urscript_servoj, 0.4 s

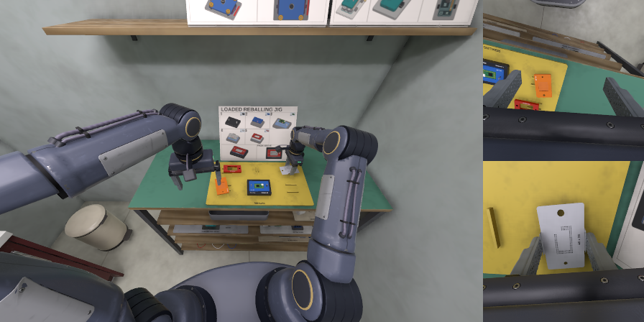R joints 10 48 -8 69 -16 59 83, 574 -357 31, 0 0 -100, 100 0 0, 57. L joints -34 15 1 97 -17 80 40, 370 71 266, 0 0 -100, 0 100 0, 110. Torso joints 509. Base. Camera 52 -13 683, 68 -11 -72, -15 -99 0
servoj([0.1815, 0.8383, -0.1343, 1.2011, -0.2774, 1.0289, 1.4423]) # right
rq_move(123) # right
servoj([-0.5985, 0.2587, 0.0115, 1.6980, -0.2926, 1.3987, 0.6916]) # left
rq_move(0) # left
set_torso([0.509])
set_base([0.000, 0.000, 0.0000])

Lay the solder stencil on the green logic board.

servoj([0.1580, 0.7806, -0.1106, 1.2229, -0.2981, 1.0790, 1.3468]) # right
rq_move(145) # right
